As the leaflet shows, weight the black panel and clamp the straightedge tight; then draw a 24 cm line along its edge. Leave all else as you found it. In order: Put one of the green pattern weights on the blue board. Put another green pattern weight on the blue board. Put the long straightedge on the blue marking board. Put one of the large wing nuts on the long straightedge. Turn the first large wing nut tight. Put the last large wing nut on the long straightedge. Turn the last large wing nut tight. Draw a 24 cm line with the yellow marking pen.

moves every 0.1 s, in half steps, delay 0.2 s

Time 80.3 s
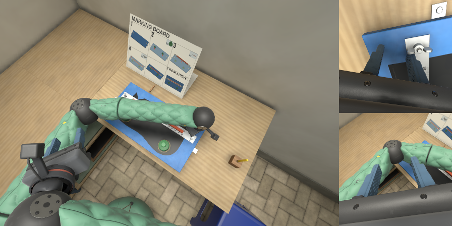C569 R427602273465557574590500543055e553611185 L528698299500600500416500446041e402652309

L512496464502492498500
L494496464500492500500
L480498470500490500500
L470498478500490500500
L472498484498492500500
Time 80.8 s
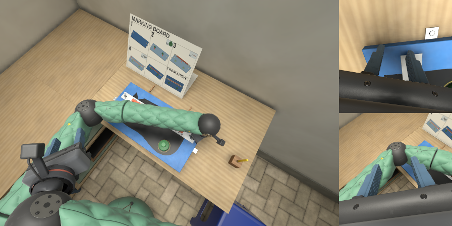C569 R427602273465557574590500543055e553611185 L531698291500600500420500439040e405653307

L482496492
hold
hold
hold
L500498498
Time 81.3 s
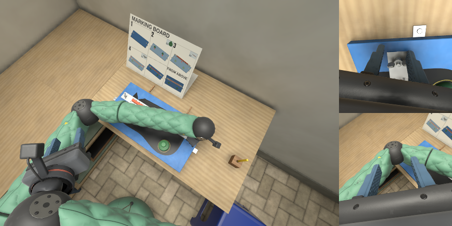C569 R427602273465557574590499543055e553611185 L526698288500600499423500436041e402653308

hold
L500500498
hold
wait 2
L486498510502498500500
L474498522502494500500
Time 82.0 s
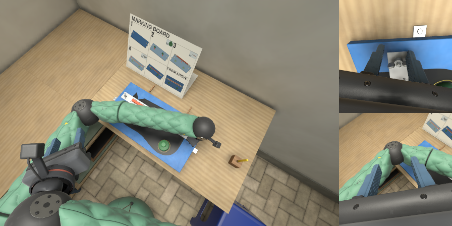C569 R427602273465557574590500543055e553611185 L526699288500600499423499436041e402653308

L470498530500490500500
L474496532500490500500
L490496532500492500500
L506496532502492500500
L522496526502490500500
